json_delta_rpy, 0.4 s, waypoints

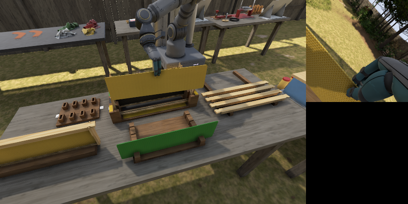R 480 -253 297, 15 3 -99, 99 -2 15, 0, tips 13 33 105, 18 46 105, 4 45 105. Base. Camera 971 -385 613, -71 16 -69, 25 97 -3

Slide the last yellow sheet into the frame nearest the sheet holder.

{"arm": {"position": {"x": -59.4, "y": -0.1, "z": 7.9}, "rotation": {"roll": 0.7, "pitch": 0.2, "yaw": 0.0}, "thumb": {"thumb_x": 0.1, "thumb_y": 4.2, "thumb_z": -1.6}, "index": {"index_x": -0.3, "index_y": -1.4, "index_z": -0.4}, "middle": {"middle_x": 0.0, "middle_y": -0.8, "middle_z": 0.3}}, "base": {"forward": 0.0, "left": 0.4, "turn_left": 0.0}}
